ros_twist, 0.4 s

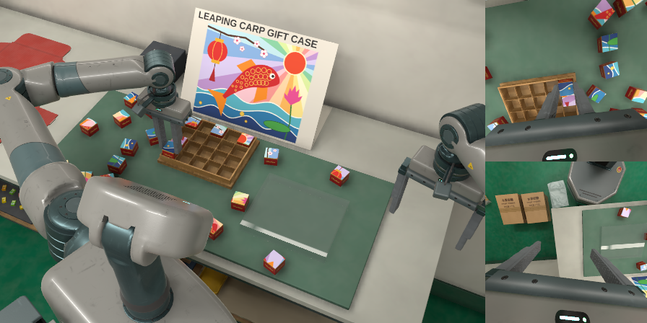R 579 -160 1051, 0 0 -100, -12 99 0, 128. L 454 501 867, -1 0 -100, -34 94 0, 35. Base. Camera -91 -339 1921, 46 47 -75, 71 -70 -1

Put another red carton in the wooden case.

right_twist: {linear: {x: 0.000, y: 0.000, z: 0.000}, angular: {x: 0.00, y: 0.00, z: 0.00}}
right_gripper: {position: 0.128}
left_twist: {linear: {x: -0.001, y: 0.000, z: -0.014}, angular: {x: 0.01, y: -0.02, z: 0.00}}
left_gripper: {position: 0.046}
cmd_vel: {linear: {x: 0.000, y: 0.000}, angular: {z: 0.000}}
